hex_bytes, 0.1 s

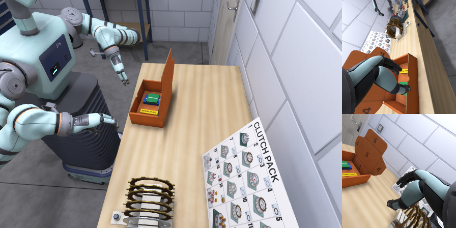R -215 505 359, 29 93 23, 92 -34 18, 47, tips 12 9 104, 18 69 105, 4 70 105. L -230 586 695, 15 99 5, -49 3 87, 41, tips 13 -12 105, 18 -67 106, 4 -66 105. Base. Camera 745, -1 77 64, 100 1 0

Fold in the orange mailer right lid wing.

82186487181A8758526818008008008008008008008008007BF79383D7E082271A8B080083880D8007F580D8007EE80D800800800
